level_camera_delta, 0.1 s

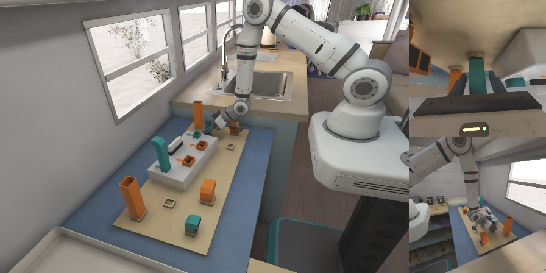R -22 560 927, -72 64 26, -34 0 -94, 53. Camera 628, -3 55 84, 100 6 0

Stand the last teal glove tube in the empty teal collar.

R499504501500500500497
